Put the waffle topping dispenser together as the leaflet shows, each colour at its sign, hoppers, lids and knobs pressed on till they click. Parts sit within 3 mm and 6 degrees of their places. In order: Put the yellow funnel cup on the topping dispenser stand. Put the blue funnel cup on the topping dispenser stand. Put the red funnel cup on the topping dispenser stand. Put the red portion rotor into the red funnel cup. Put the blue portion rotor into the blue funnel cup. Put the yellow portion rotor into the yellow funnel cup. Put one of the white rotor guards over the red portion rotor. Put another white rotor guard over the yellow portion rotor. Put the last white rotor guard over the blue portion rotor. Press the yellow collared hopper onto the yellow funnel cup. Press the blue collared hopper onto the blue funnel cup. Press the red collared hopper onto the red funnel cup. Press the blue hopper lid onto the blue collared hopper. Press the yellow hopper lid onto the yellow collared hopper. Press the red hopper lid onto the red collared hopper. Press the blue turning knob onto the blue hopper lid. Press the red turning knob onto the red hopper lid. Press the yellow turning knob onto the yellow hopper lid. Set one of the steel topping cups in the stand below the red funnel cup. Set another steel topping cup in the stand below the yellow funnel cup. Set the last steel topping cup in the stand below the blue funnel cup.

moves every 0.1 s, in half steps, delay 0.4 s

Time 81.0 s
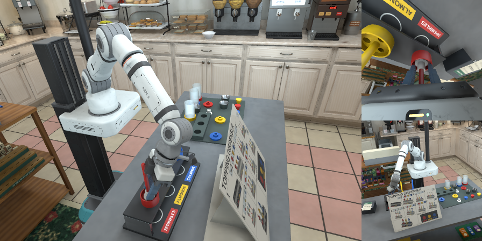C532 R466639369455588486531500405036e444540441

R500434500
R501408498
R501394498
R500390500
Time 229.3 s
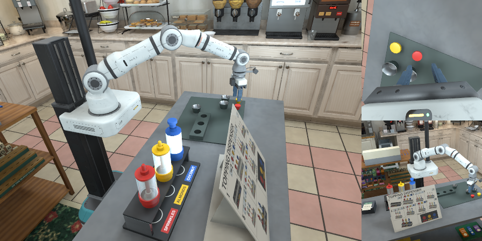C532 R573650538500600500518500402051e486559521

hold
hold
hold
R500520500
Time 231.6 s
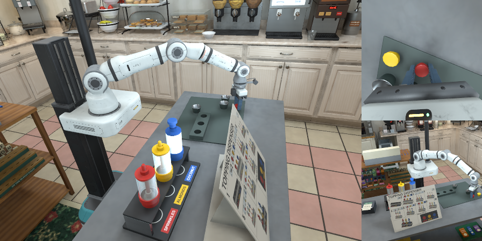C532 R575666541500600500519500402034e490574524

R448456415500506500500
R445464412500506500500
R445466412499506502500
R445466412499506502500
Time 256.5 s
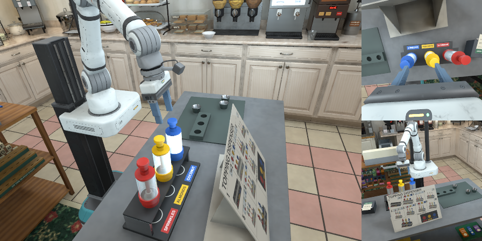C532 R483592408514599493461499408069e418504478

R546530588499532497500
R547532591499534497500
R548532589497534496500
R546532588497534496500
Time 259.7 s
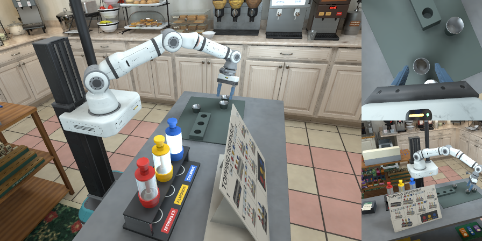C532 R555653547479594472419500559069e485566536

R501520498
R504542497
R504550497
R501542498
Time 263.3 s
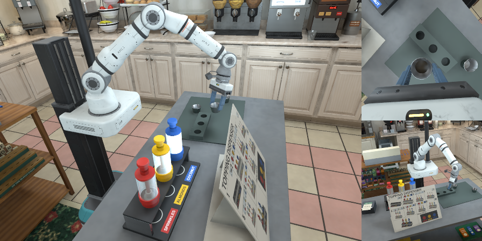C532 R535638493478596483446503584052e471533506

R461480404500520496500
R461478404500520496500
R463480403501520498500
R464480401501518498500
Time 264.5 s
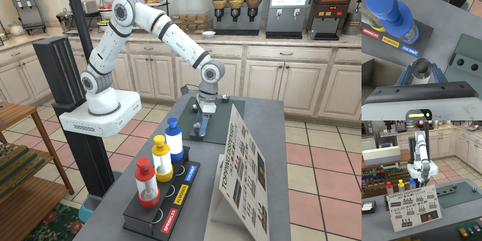C532 R510626430479598494488503599052e453523474

R463480400500520496500
R462480402500520496500
R463482403501518498500
R463482403501518498500
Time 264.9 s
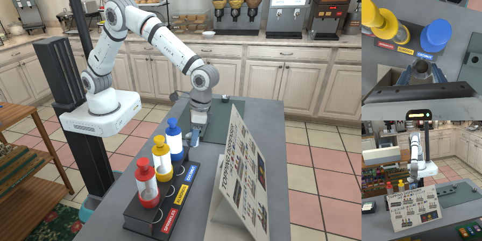C532 R502622409481598499504502600052e448525464

R463484400499520497500
R462490402499520497500
R465516409499518497500
R470544420501516498500
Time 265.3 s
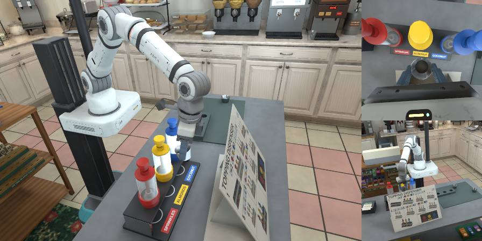C532 R494617388483599502518501598052e445529453

R479572446501512498500
R488586471
R496584491498502499500
R499576497
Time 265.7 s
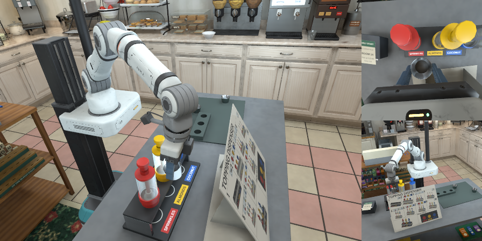C532 R487618368486599504532500595052e442539441

R500572500
R499570502
R494566503502500508500
R488560505506500514500
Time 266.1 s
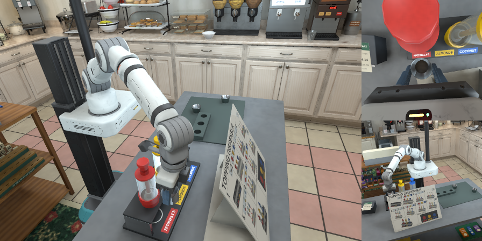C532 R485636362487599505536500593052e443549433

R488550505508500518500
R488538505506500519500
R493520505504500514500
R496506503
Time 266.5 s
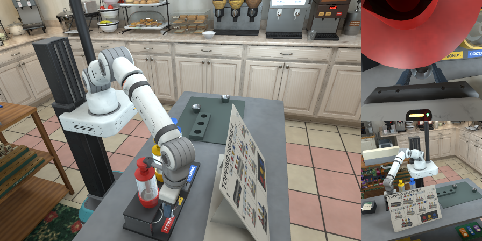C532 R484650363483598507536500593052e445556430

R498498499500500500500
hold
R499502502
R494514503502500505500
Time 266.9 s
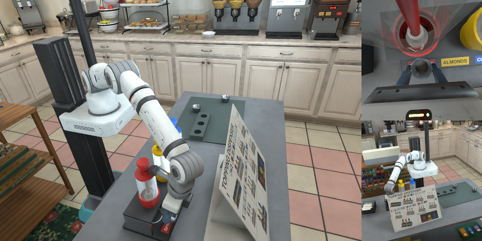C532 R482657364472595511536500593052e448567428

R488524505504500509500
R488526505
R489520503501500503500
R492508502
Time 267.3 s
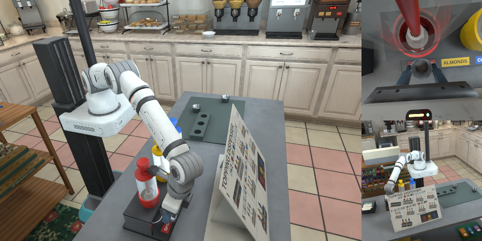C532 R481658364472595511536500593052e448567428

hold
hold
hold
hold
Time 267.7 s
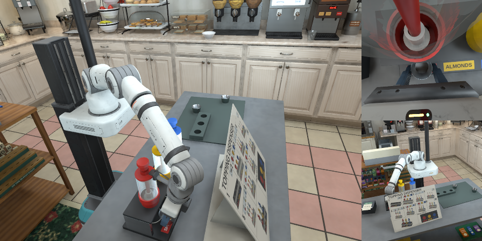C532 R479662364469594512536500593052e449570427

R497504501502500501514
hold
hold
hold
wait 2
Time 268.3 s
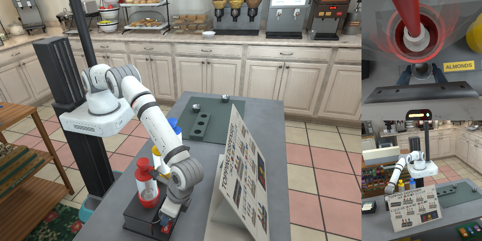C532 R479662364468594513536500593052e449571427

R514500496497500496500
R533498488496500491500
R546498482495500488500
R548498478495500488500
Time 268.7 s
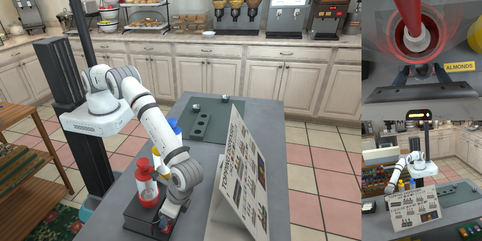C532 R479663364468594513536499593066e449571427

R536498483497500489500
R517500493
hold
hold
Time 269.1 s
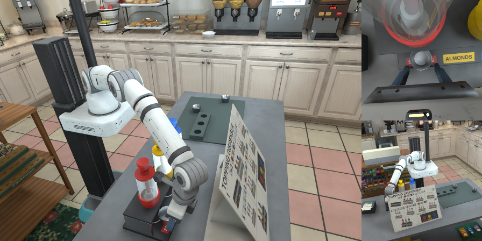C532 R486662362474596510536500593066e450574427

hold
R488498505499500502460
R476498510500500504460
R480496507501500503460
R492498502502500501460
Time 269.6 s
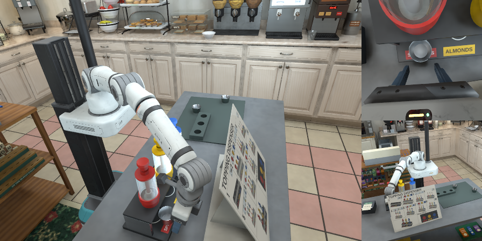C532 R490662360478597509536499593066e451577426

R500500500500500500467
hold
R500498500
R498498499
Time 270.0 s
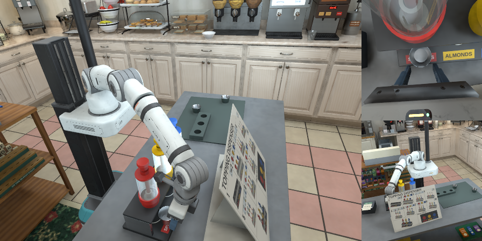C532 R486662362476597509536500593053e450573427

R492498502502500505500
R486498506505500512500
R483500507506500514500
R483500507506500514500
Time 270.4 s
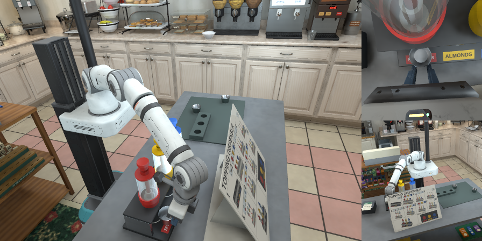C532 R487662362476597509536500593026e450573427

R483498507504500514500
R483498507505500512500
R483500507505500512500
R483500507506500514500
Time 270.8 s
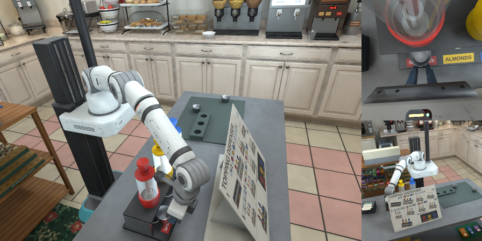C532 R484662362469594512536500593020e451576426

R485498508506500514500
R485498508505500512500
hold
hold
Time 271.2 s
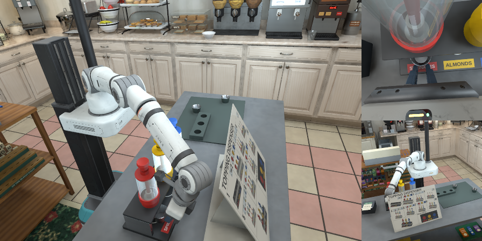C532 R480662364461591515536500593020e451579426

hold
hold
hold
R495500502501500503500
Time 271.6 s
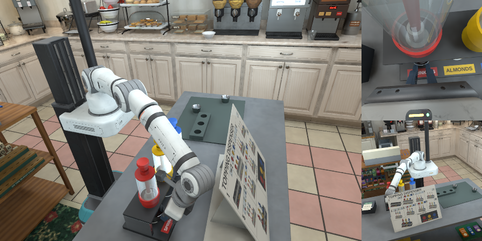C532 R478661365454587518536500593020e452583426

R491502504502500505500
R491502504502500505500
R491500504502500505500
R488498505
R488500505
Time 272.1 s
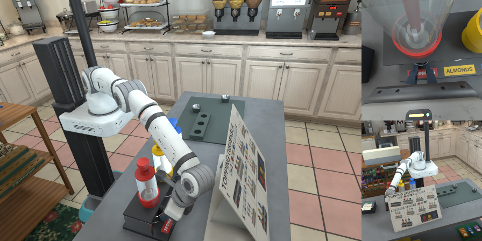C532 R477661365453586518537500593020e452583426

hold
hold
R500498500
hold
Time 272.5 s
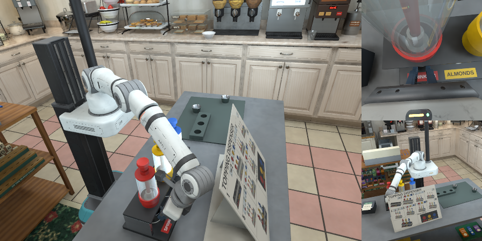C532 R475662366450585519536500593020e452583426

hold
hold
R512496495498500492500
R524490493496500486500
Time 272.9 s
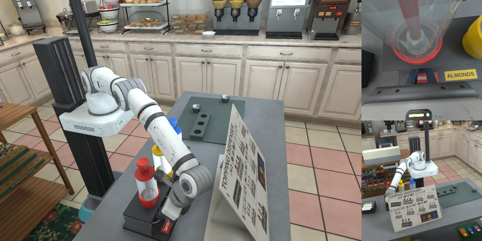C532 R474662366450585519536500593020e452582426

R528476490493500483500
R526464489491500479500
R517442493490500476500
R506424497492500477500
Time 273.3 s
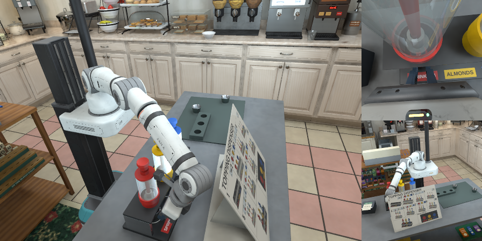C532 R476661366453587518537500593020e452581426

R501408498494500481500
R501398498496500486500
R501390498
R500388500
